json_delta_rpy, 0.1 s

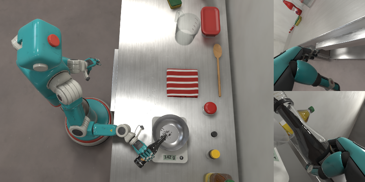R 118 -549 991, 7 -80 -60, -2 -60 80, 28, tips 10 10 81, 14 48 82, 3 47 82, -8 49 80, -18 54 72. L 205 -39 946, 0 0 -100, -100 0 0, 63, tips 10 8 81, 14 -69 82, 3 -70 83, -8 -70 80, -19 -69 68. Camera 35 -562 2162, 20 22 -95, 73 -68 -1

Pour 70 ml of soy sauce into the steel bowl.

{"right": {"position": {"x": -0.4, "y": 0.1, "z": 1.0}, "rotation": {"roll": 0.0, "pitch": 0.6, "yaw": -0.1}, "grip": 0.20}}
